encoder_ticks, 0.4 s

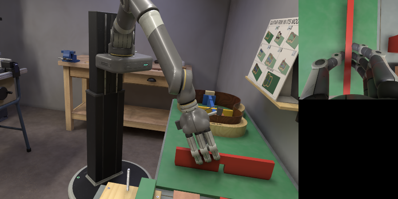R joints 32 58 21 85 4 25 12, 761 -129 923, 40 23 -89, 61 -79 7, 12, tips 0 -20 176, 30 17 178, 0 16 178, -30 15 178. Torso joints 884. Base. Camera 1114 -776 1346, -68 66 -32, 68 73 7
2411,2713,2282,3013,2097,2336,2185,12,0,-20,176,30,17,178,0,16,178,-30,15,178,884,0,0,2048

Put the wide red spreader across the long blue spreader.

2412,2708,2282,3017,2097,2337,2185,1,0,6,163,30,2,172,0,2,173,-30,0,172,884,0,0,2048
